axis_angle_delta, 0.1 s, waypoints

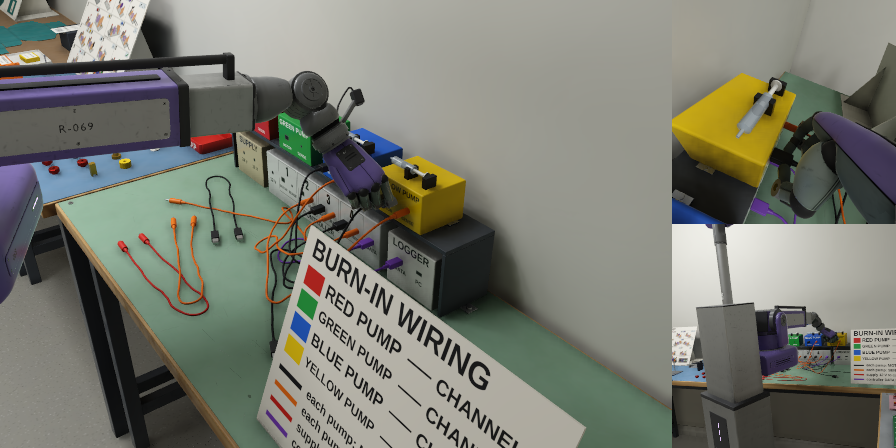R 706 114 959, 30 21 -93, 39 -92 -8, 0, tips 15 35 104, 18 63 105, 7 33 70, -8 28 64, -17 31 56. Base. Camera 443 -879 1530, 16 84 -51, 98 -19 -1

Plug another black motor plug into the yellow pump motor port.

position: -0.1 -0.1 0.0; gripper: 0.1; thumb: -0.1 -0.2 0.0; index: 0.0 0.1 0.0; middle: 0.0 0.0 0.0; ring: -0.1 0.0 0.0; little: 0.0 0.0 0.0
base: 0.0 0.0 0.0
